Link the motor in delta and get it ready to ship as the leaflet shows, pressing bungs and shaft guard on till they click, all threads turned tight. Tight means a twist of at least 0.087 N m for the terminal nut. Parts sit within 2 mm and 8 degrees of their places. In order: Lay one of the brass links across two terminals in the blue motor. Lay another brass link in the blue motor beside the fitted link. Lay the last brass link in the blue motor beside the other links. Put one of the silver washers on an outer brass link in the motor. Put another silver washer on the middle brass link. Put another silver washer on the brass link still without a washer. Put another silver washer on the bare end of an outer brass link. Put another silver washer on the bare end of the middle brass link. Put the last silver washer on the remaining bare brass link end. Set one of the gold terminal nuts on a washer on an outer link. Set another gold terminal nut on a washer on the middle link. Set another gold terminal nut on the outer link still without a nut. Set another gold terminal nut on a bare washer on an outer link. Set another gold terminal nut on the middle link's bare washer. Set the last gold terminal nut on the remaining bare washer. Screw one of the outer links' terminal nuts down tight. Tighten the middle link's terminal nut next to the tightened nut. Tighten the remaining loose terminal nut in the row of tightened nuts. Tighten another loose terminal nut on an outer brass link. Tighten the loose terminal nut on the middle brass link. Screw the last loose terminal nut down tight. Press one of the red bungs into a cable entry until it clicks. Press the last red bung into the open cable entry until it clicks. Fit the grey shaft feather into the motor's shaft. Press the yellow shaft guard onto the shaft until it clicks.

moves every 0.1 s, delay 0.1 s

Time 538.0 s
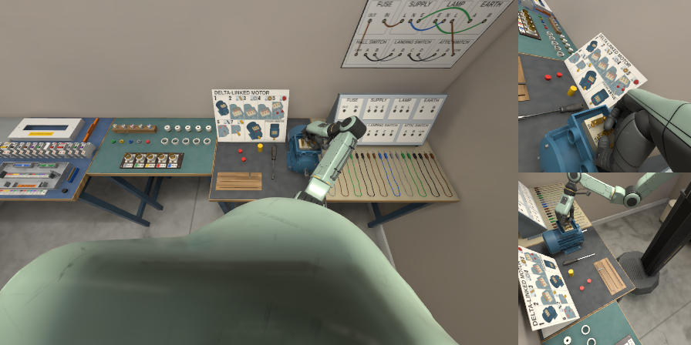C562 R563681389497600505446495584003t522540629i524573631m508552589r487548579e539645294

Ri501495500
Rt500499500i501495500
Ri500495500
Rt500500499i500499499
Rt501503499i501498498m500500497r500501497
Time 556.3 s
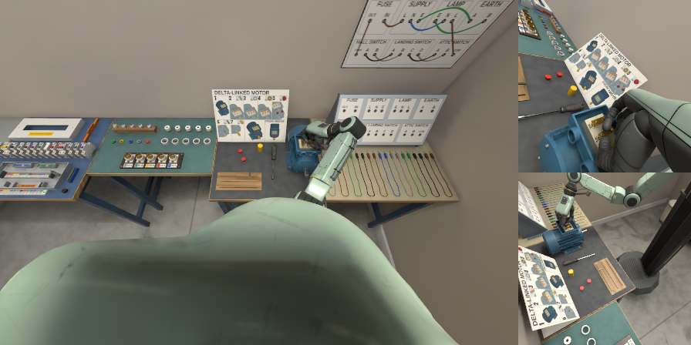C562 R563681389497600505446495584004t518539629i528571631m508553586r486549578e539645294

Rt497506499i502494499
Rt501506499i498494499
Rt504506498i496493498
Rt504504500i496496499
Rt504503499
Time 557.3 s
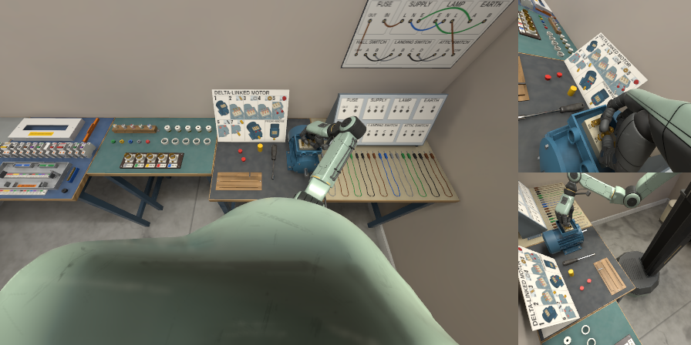C562 R563681389497600505446495584000t516545629i530566631m508553586r486549578e539645294

Rt506503498
Rt505504498
Rt503499500i499501500
Rt502496500i499504500
Rt501495500i499505500
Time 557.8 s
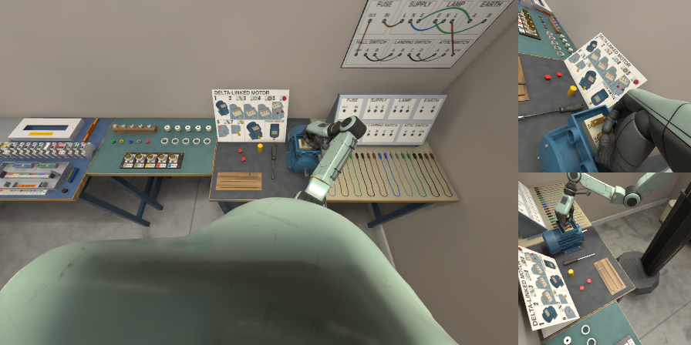C562 R564681389497600505446495584000t522544629i525567631m508553586r486549578e539645294

Rt497496500i501504500
Rt492499500i506501500
Rt489503500i510497500
Rt490506500i509495500
Rt495506499i504494499
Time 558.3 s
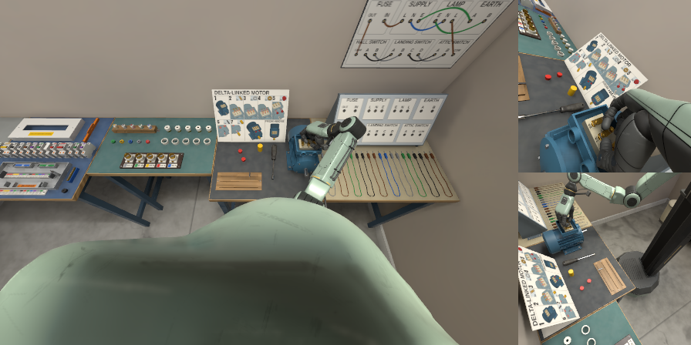C562 R563681389497600505446495584003t516540629i530571631m508553586r486549578e539645294

Rt499506499i499494499
Rt503506499i496494499
Rt505506499i496494498
Rt504503500i497497499
Rt504503499i497497498
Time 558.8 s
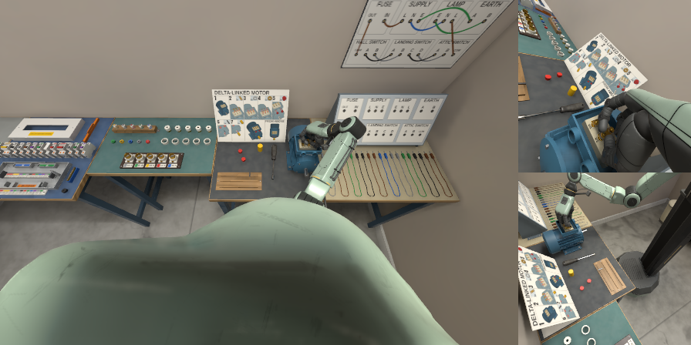C562 R563681389497600505446495584000t513547628i533564631m508553586r486549578e539645294

Rt506502499i497497498
Rt506502498i496497497
Rt507502498i496497497
Rt507503497i496497497
Rt506503498i497497498
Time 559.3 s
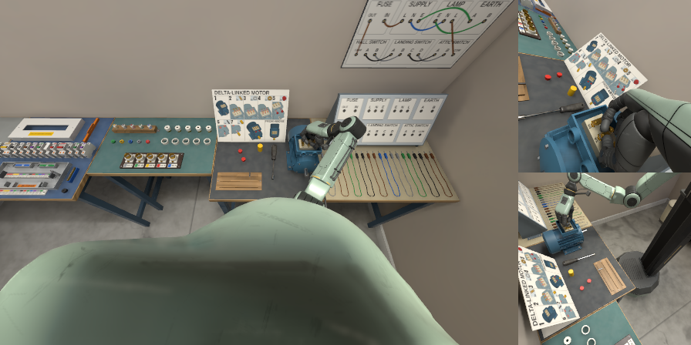C562 R563681389497600505446495584000t517545629i528566631m508553586r486549578e539645294

Rt506504498
hold
Rt502497500i499503500
Rt501495500i499505500
Rt499495500i500505500
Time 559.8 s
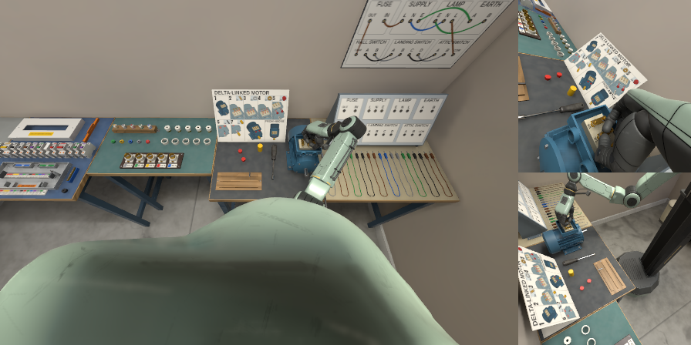C562 R564681389497600505446495584000t523543629i525567631m508553586r486549578e539645294

Rt494497500i504502500
Rt490502500i509498500
Rt489505500i510495500
Rt492506500i506495500
Rt498506499i501495499
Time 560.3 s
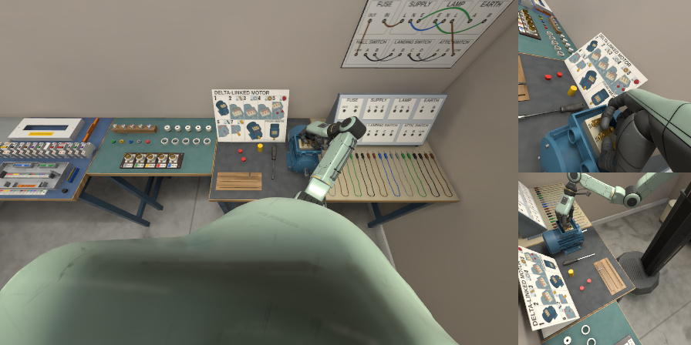C562 R563681389497600505446495584001t514541629i533569631m508553586r486549578e539645294

Rt501507499i497494499
Rt505507499i496494498
Rt505504500
Rt504502499i497497498
Rt505502499i497497498
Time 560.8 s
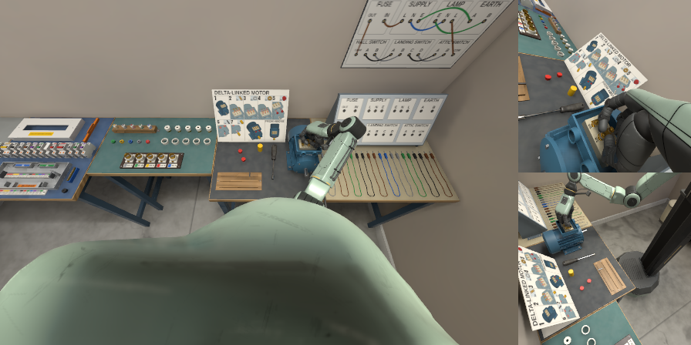C562 R563681389497600505446495584000t513548629i533564631m508553586r486549578e539645294

Rt506502498i496498497
Rt507502498i496498497
Rt507502497i496497497
Rt506503498i496497498
Rt506504498
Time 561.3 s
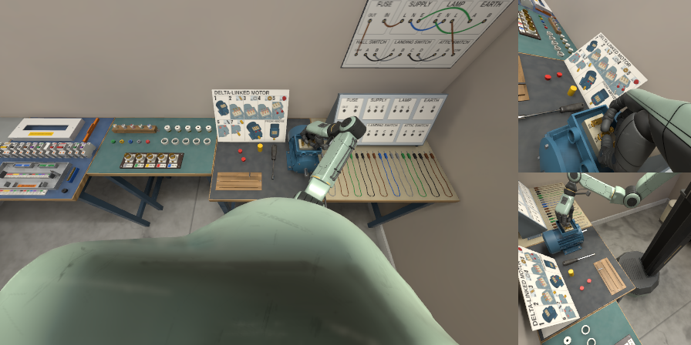C562 R563681389497600505446495584000t518545629i528567631m508553586r486549578e539645294

Rt505504498
Rt502499500i499502500
Rt501496500i499505500
Rt500495500
Rt497496500i503503500
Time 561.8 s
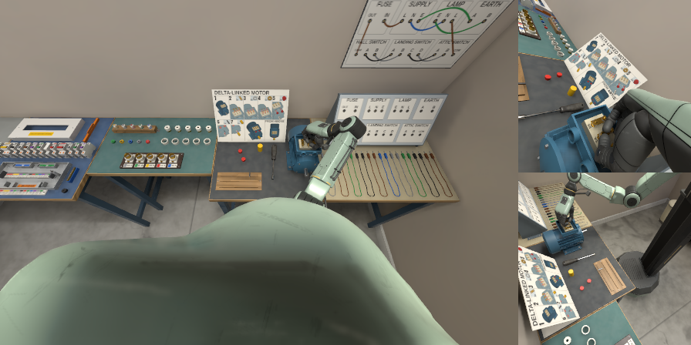C562 R563681389497600505446495584000t523543629i524569631m508553586r486549578e539645294

Rt492500500i507499500
R500500500t489504500i510496500
Rt490506500i508495500
Rt496506500i504495500
Rt500506499i499494499
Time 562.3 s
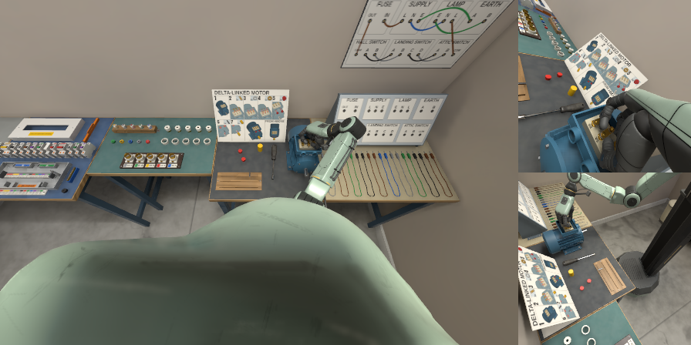C562 R563681389497600504446495584000t513542629i534568631m508553586r486549578e539645294

Rt503507498i496494498
Rt505504499i496495498
hold
Ri497497499
Rt505502498i496498498
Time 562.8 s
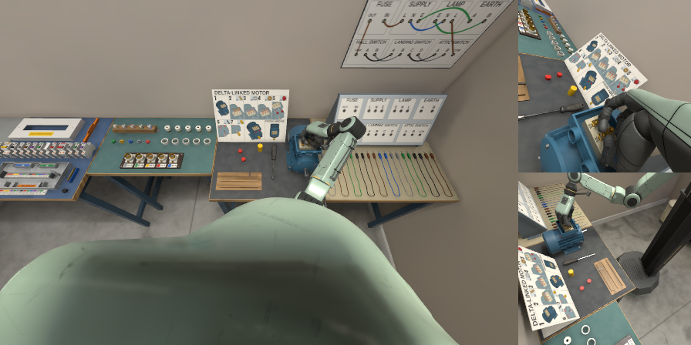C562 R563681389497600505446495584000t514547629i533564631m508553586r486549578e539645294

Rt506502498i496498498
Rt507503497i496498497
Rt506503498i496497498
Rt506503498
Rt505504498
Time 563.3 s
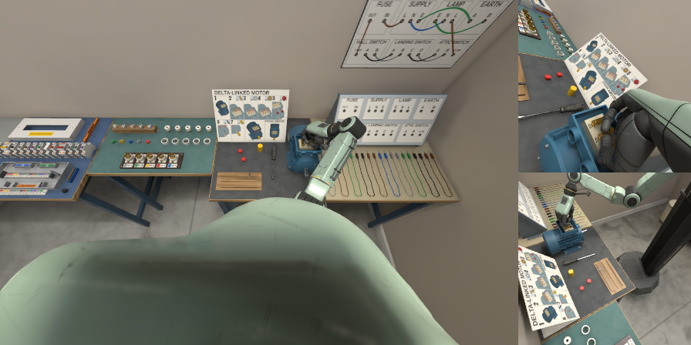C562 R563681389497600505446495584000t519544629i527567631m508553586r486549578e539645294

Rt503499500i499501500
Rt502497500i499503500
Rt501495500i499506500
Rt498496500i501505500
Rt493498500i505501500
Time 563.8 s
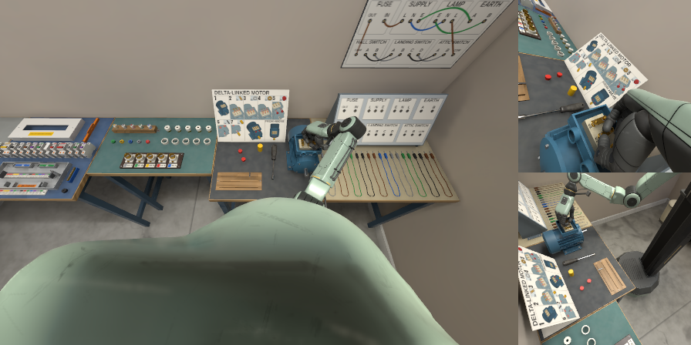C562 R563681389497600504446495584001t523541629i524570631m508553586r486549578e539645294

Rt490503500i509497500
Rt489505500i509494500
Rt494506500
Rt498506499i500494499
Rt502507498i497494498
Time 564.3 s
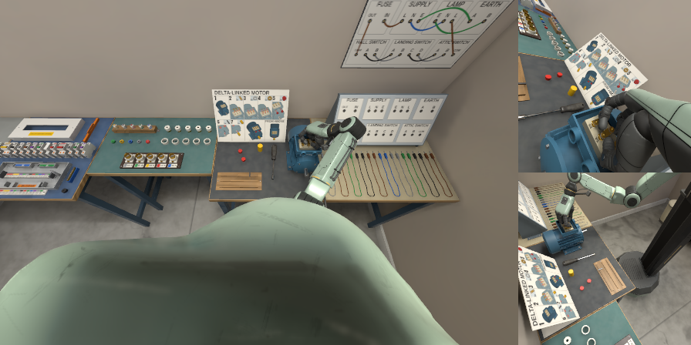C562 R563681389497600505446495584000t513543629i535567631m508553586r486549578e539645294

Rt504506499i495494498
Rt505503500
Ri497497498
Rt505502499i497497498
Rt506502498i497497497
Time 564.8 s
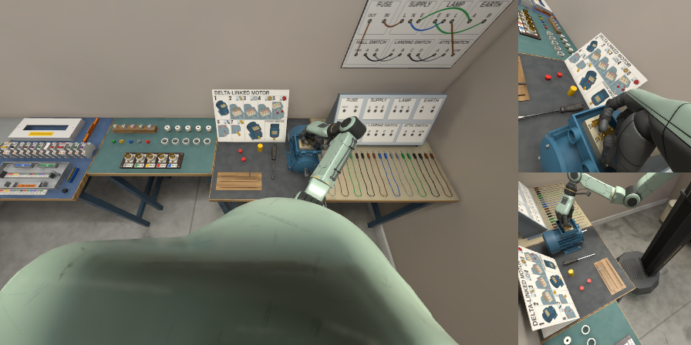C562 R563681389497600505446495584000t514547629i532564631m508553586r486549578e539645294

Rt506502497i496497497
Rt506503497i496497497
Rt506503498i496497498
Rt506504498
hold
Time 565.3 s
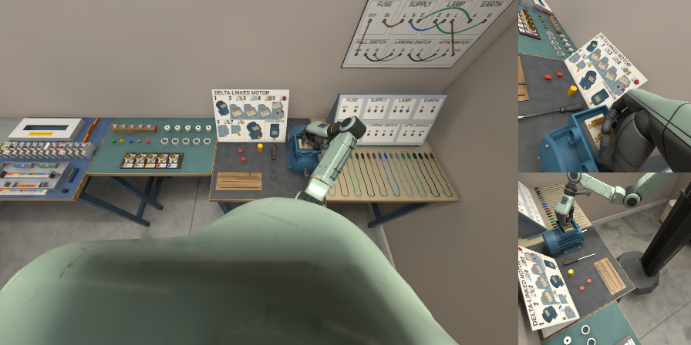C562 R563681389497600505446495584000t519544629i526567631m508553586r486549578e539645294

Rt502498500i500502500
Rt501495500i499505500
Rt500495500i500505500
Rt495497500i503503500
Rt491501500i508499500
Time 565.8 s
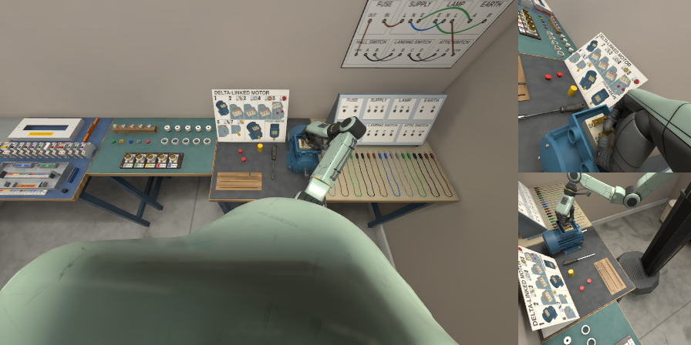C562 R563681389497600504446495584003t523540629i524571631m508553586r486549578e539645294

Rt489505500i510496500
Rt492506500i507495500
Rt497506499i502495499
Rt500506499i498494499
Rt504507499i496493499
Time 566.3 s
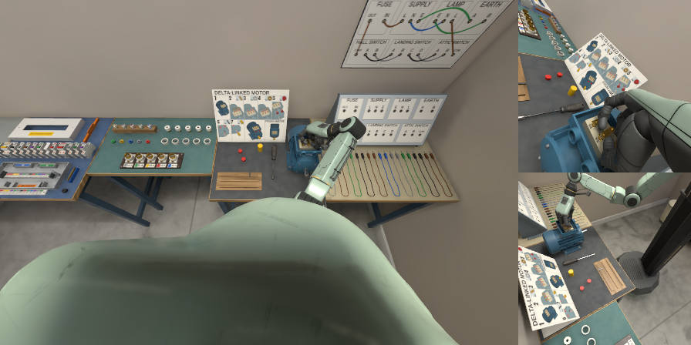C562 R563681389497600505446495584000t512545629i535566631m508553586r486549578e539645294

Rt504504500i496495499
Rt504503499
Rt505502499i497497498
Rt506502498i497498497
Rt506502498i496498497
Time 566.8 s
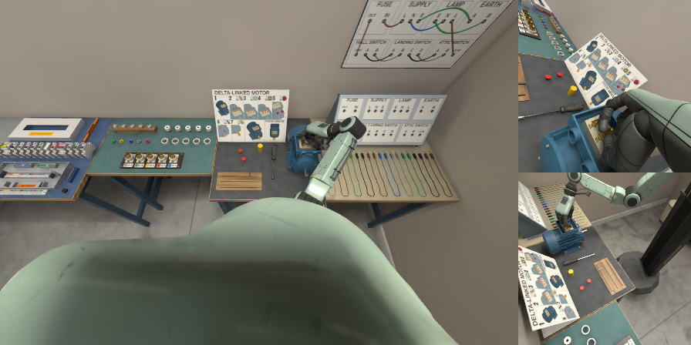C562 R563681389497600505446495584000t514546629i532564632m508553586r486549578e539645294

Rt507503498i496498497
Rt506503498i496497498
Rt506503498
Rt505504498
Rt503499500i499501500
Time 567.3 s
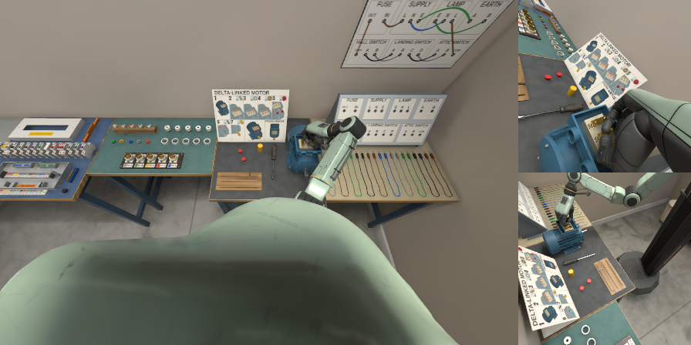C562 R564681389497600505446495584000t520544629i525567631m508553586r486549578e539645294

Rt501496500i499504500
Rt501495500i499505500
Rt497496500i501504500
Rt493499500i506501500
Rt489503500i510497500
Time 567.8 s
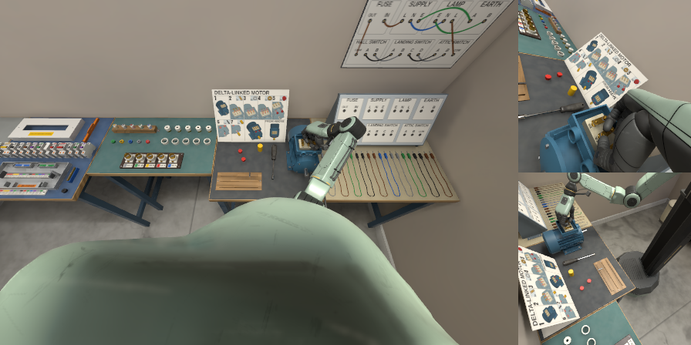C562 R563681389497600505446495584004t522539629i524571631m508553586r486549578e539645294

Rt490506500i509495500
Rt495506499i505495499
Rt499507499i499494499
Rt502507498i496494498
Rt504506499i495494499
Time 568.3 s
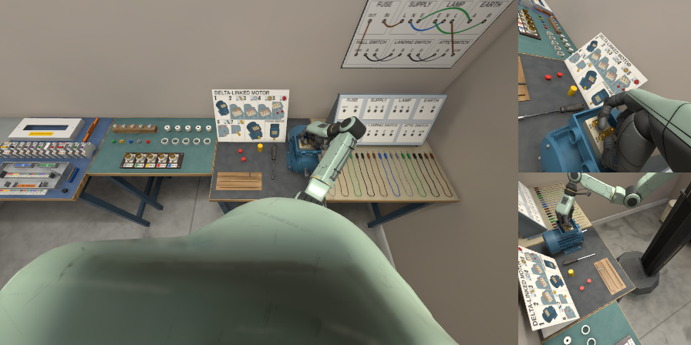C562 R563681389497600505446495584000t512546628i535565630m508553586r486549578e539645294

R500501501t504503499i497497499
Rt505503499
Rt505502498i497497498
Rt506502498
Rt507503498i496498498
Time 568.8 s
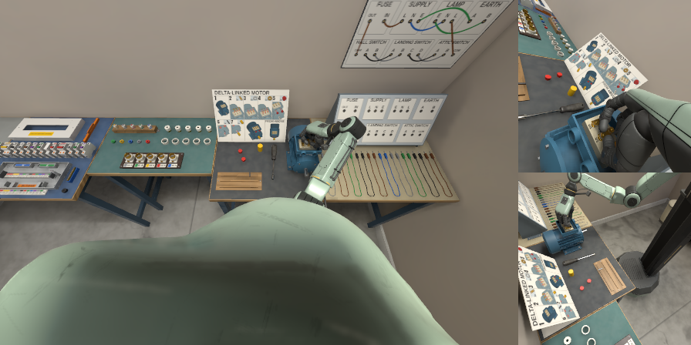C562 R563681389497600505446495584000t514546629i531565631m508553586r486549578e539645294

Rt507503498i496497498
Rt506504498
Rt506504498i498497498
hold
Rt502497499i499503499
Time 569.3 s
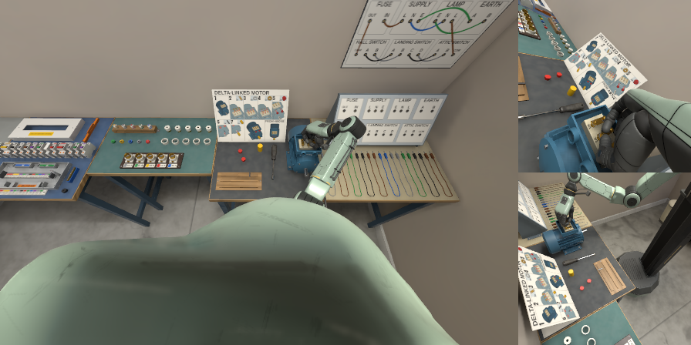C562 R564681389497600505446494584000t521544629i526566631m508553586r486549578e539645294

Rt501495499i499506500
Rt499495500i500506500
Rt495498500i504503500
Rt490502500i508498500
Rt489505500i510495500
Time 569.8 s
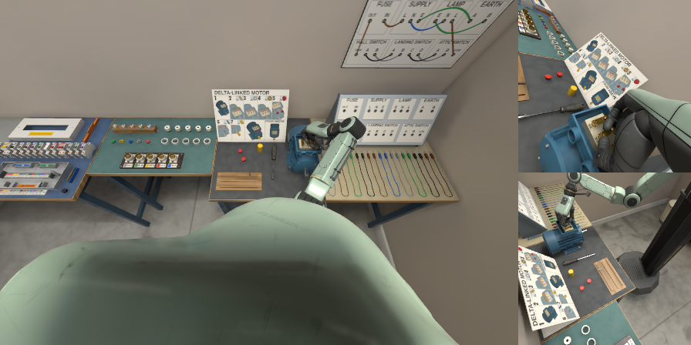C562 R563682389497600505446495584004t521539628i526572631m508553586r486549578e539645294

Rt492506500i506494500
Rt498506500i502494500
Rt501507499i498494499
Rt504506499i496494499
Rt504504499
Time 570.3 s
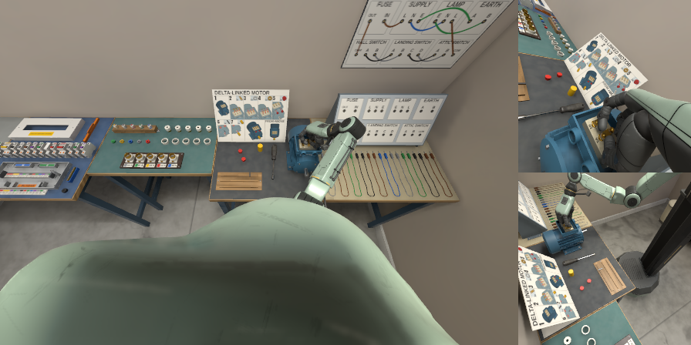C562 R563681389497600505446495584000t513546628i534564630m508553586r486549578e539645294

Rt504503499i497498499
Rt505503499i497498498
Rt506502498i496498497
Rt507502498i496498497
Rt507503497i496497497
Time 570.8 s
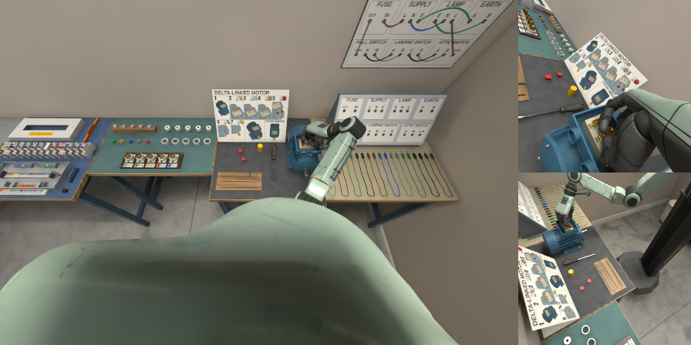C562 R563681389497600505446495584000t515546629i531565632m508553586r486549578e539645294

Rt506503498i496497498
Rt506504498
hold
Rt502499500i499502500
Rt501496500i499505500
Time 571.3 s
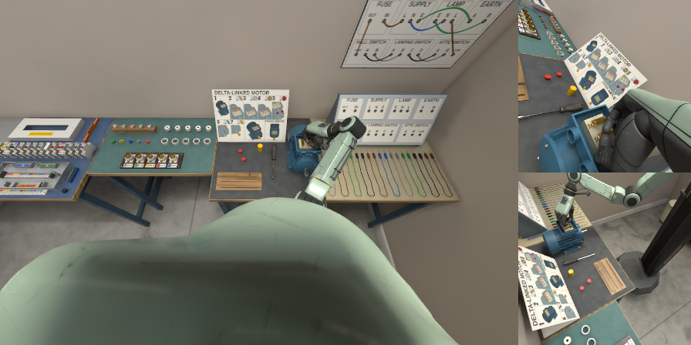C562 R564681389497600505446495584000t522543629i525566631m508553586r486549578e539645294

Rt500495499i499506500
Rt497496500i503504500
Rt492500500i507500500
Rt489504500i510496500
Rt490506500i508495500
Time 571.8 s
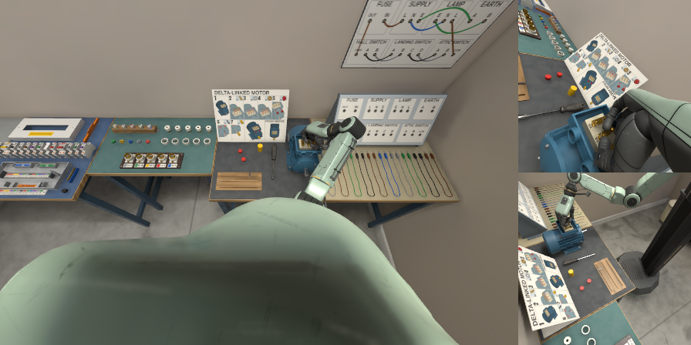C562 R563681389497600505446495584004t519539629i528572631m508553586r486549578e539645294

Rt496506500i503494500
Rt500507499i499494499
Rt503507499i496494499
Rt504504499
Rt504503499i497497499
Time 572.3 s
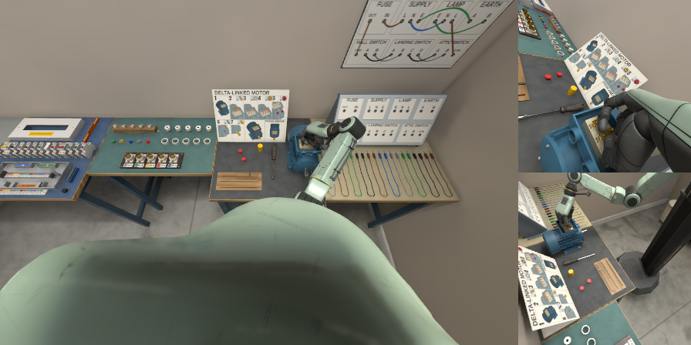C562 R563681389497600505446495584000t513547628i533563630m508553586r486549578e539645294

Ri497497498
Rt506503498i497498498
Rt506503498i496498498
Rt506503498
Rt506503498i496497498
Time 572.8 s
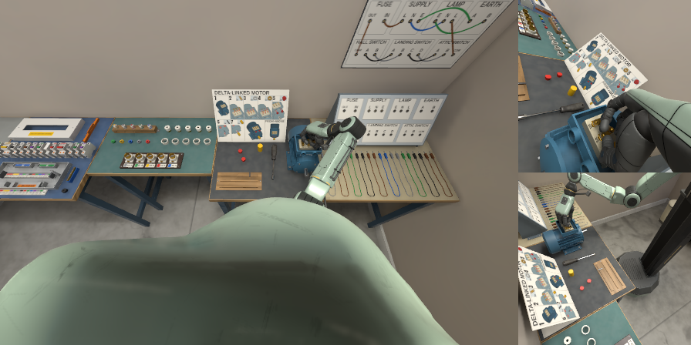C562 R563681389497600505446495584000t516545629i530566631m508553586r486549578e539645294

Rt506503498
Rt506504498
Rt503499499i499501499
Rt502497499i499504499
Rt501495500i499506500
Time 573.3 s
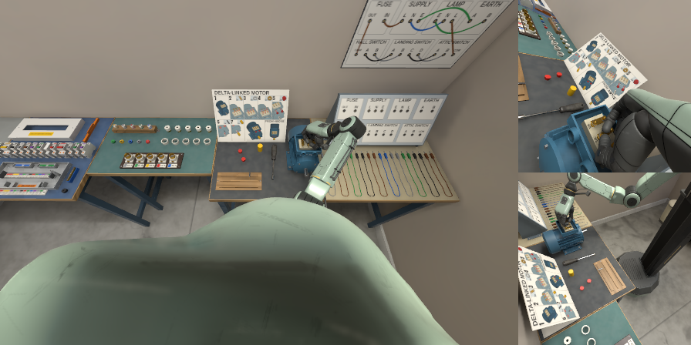C562 R563681389497600505446495584000t522543629i525567631m508553586r486549578e539645294

Rt499496500i501505500
Rt494499500i505501500
Rt490503500i509497500
Rt489505500i509495500
Rt493506500i505495500
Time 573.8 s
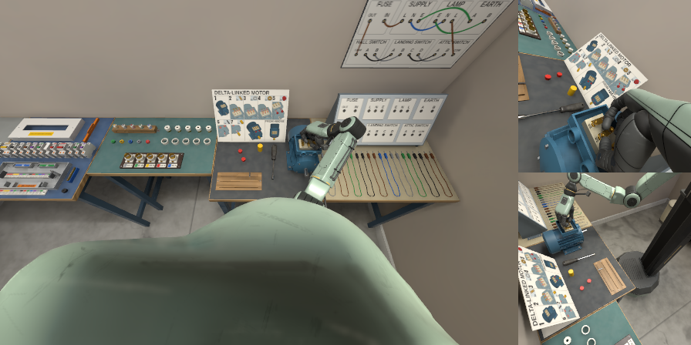C562 R563681389497600505446495584003t517540628i530571630m508553586r486549578e539645294

Rt498506499i500494499
Rt501507499i497494499
R501501501t504506499i496494499
Rt504504499i497497499
Rt504503499
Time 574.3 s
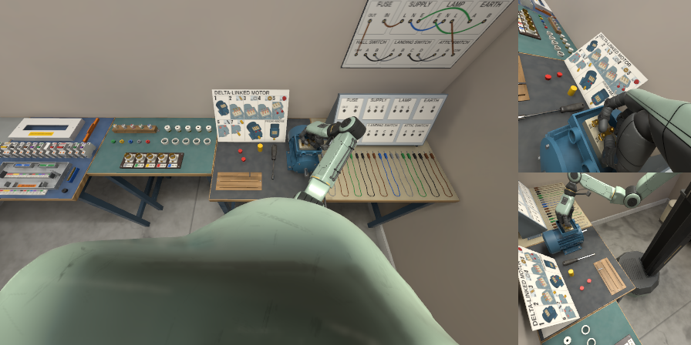C562 R563681389497600505446495584000t513547629i533563630m508553586r486549578e539645294

Rt505503498i497497498
Rt506502498i496498498
Rt507503498
Rt507503498i496497498
Rt506503498
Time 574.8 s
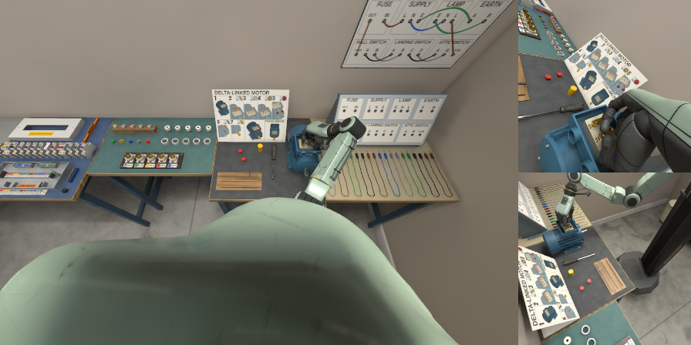C562 R563681389497600505446495584000t517545629i529566631m508553586r486549578e539645294

Rt506504498i498497498
Ri499497498
Rt502498500i498503500
Rt501495500i498505500
Ri500505500
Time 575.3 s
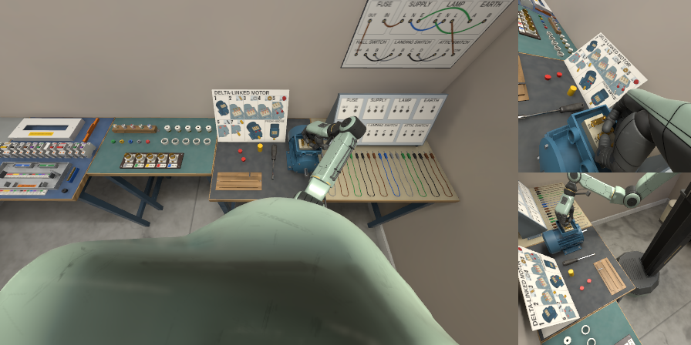C562 R563681389497600505446495584000t522543629i525567631m508553586r486549578e539645294

Rt496497500i504503500
Rt491501500i508499500
Rt489505500i510496500
Rt492506499i507495500
Rt497506499i502495499
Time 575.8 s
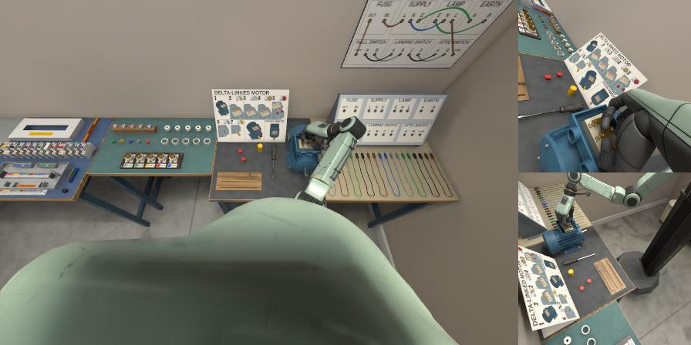C562 R563681389497600505446495584002t514541629i532570631m508553586r486549578e539645294

Rt500507499i498494499
Rt503507499i496494499
Rt504504499
Ri497497499
Rt505503498i497497498
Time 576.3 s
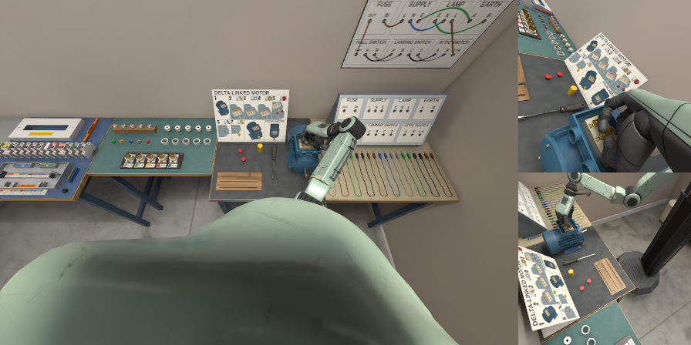C562 R563681389497600505446495584000t513547629i533563631m508553586r486549578e539645294

Rt505503498i496498498
Rt506503498
Rt506503497i496498497
Rt506503497i496497497
Rt506504498
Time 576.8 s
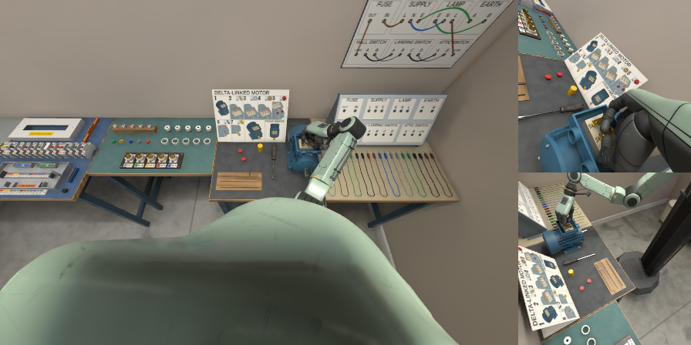C562 R563681389497600505446495584000t518545629i528566631m508553586r486549578e539645294

Rt505504498
Rt503499500i500501500
Rt501496500i499504500
Rt501495500i499506500
Rt497496500i501504500
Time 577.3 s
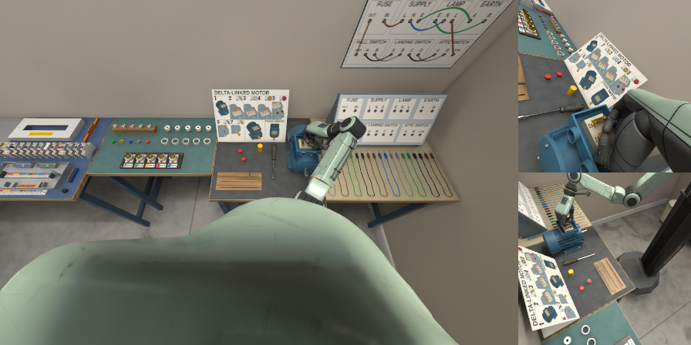C562 R563681389497600505446495584000t523542628i525568630m508553586r486549578e539645294

Rt493500500i506501500
Rt489504500i510497500
R500500500t490506500i509495500
Rt495506500i505495500
Rt499506499i499494499
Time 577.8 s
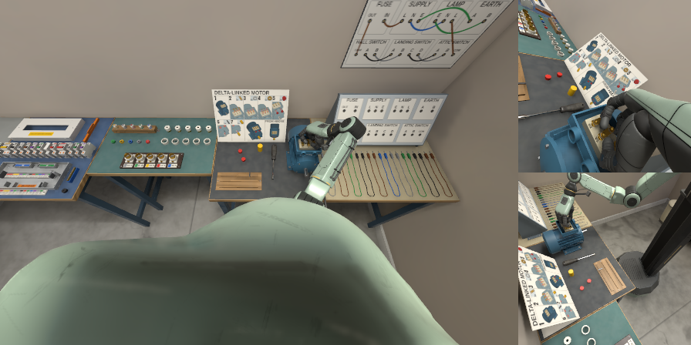C562 R563682389497600505446495584000t513542629i534569631m508553586r486549578e539645294

Rt502507499i496494499
Rt504506499i496494499
Rt504504499i497497499
hold
Rt505503498i497497498
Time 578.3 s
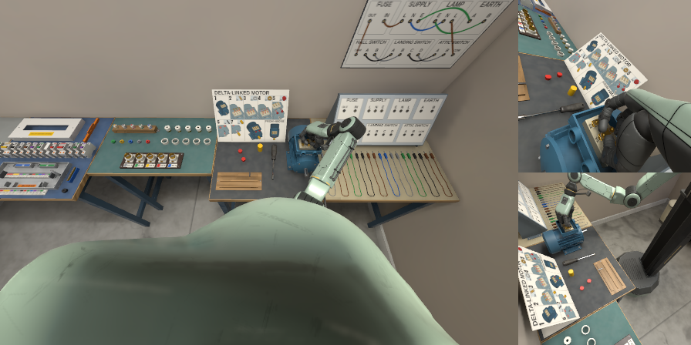C562 R563681389497600505446495584000t513547629i532564631m508553586r486549578e539645294

Rt506502498i496498498
Rt507503498
Rt507503497i496497497
Rt506503498i497497498
Rt506504498
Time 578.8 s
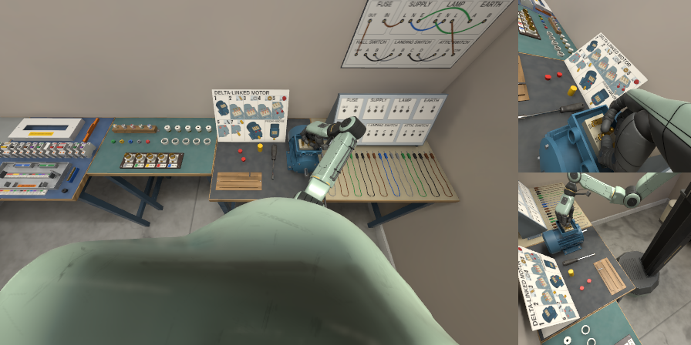C562 R563681389497600505446495584000t519544629i527566631m508553586r486549578e539645294

hold
Rt502498500i499503500
Rt501495500i499506500
Rt499495500i500506500
Rt494497500i504503500
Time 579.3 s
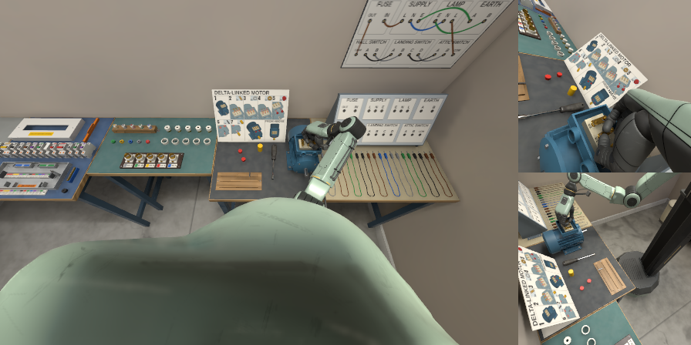C562 R563682389497600505446495584000t523542629i524569631m508553586r486549578e539645294

Rt490502500i508498500
Rt489505500i510495500
Rt493506499i507495500
Rt498506499i502494499
Rt501507499i498494499
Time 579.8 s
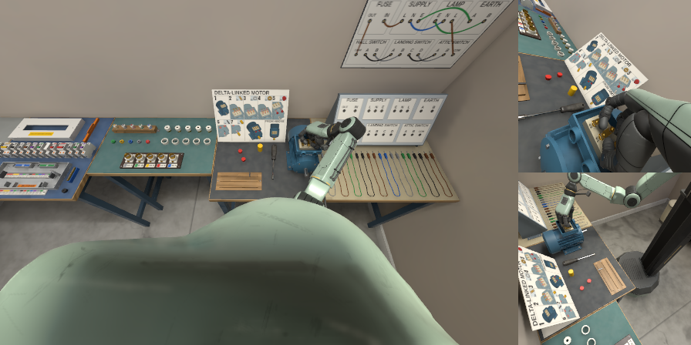C562 R563682389497600505446495584000t513543629i534567630m508553586r486549578e539645294

Rt503507499i495494499
Rt504504499
Ri497497499
Rt505503498i498497498
Rt506503498i497498498
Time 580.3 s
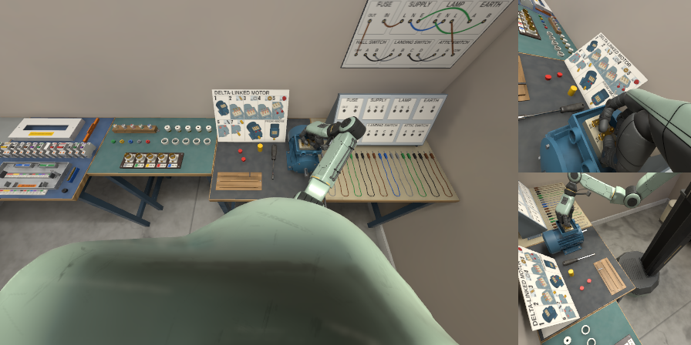C562 R563681389497600505446495584000t514546629i532564631m508553586r486549578e539645294

Rt506503498i496498498
Rt506503498i496498498
Rt506503497i496497497
Rt506504498
Rt505504498
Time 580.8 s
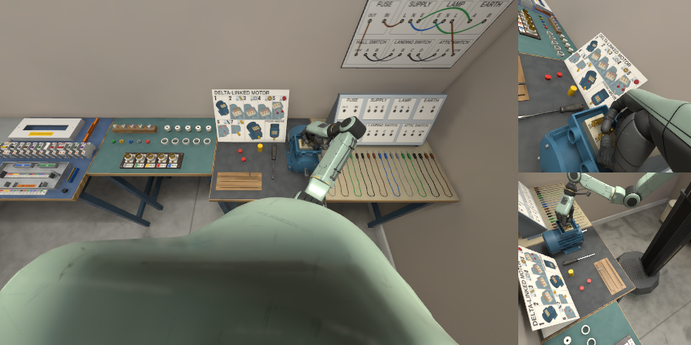C562 R563681389497600505446495584000t519544629i526567631m508553586r486549578e539645294

Rt502499500i499502500
Rt501496500i499505500
Rt500495500
Rt497496500i503504500
Rt492500500i507500500
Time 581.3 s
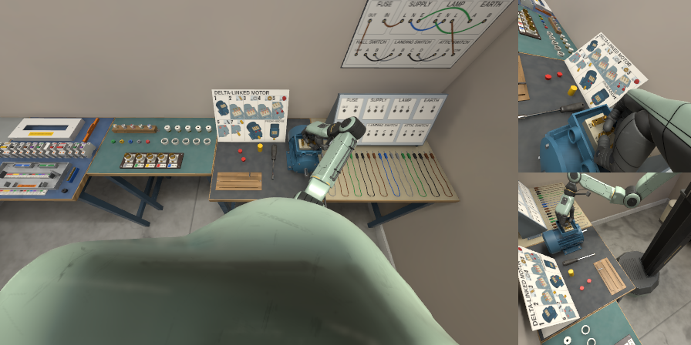C562 R563682389497600505446495584002t523540629i524571630m508553586r486549578e539645294

Rt489504500i510496500
Rt490506500i508495501
Rt496506500i504494500
Rt500507499i499494499
Rt502507498i496494498
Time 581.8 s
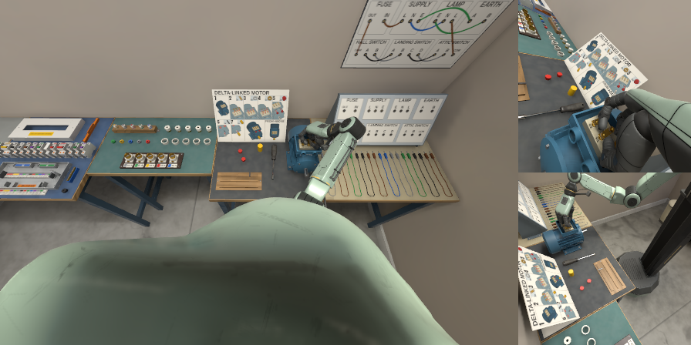C562 R563681389497600505446495584000t513544629i535566631m508553586r486549578e539645294

Rt504505499
hold
Rt505503499i497497499
Ri496498498
Rt506502498i496498498
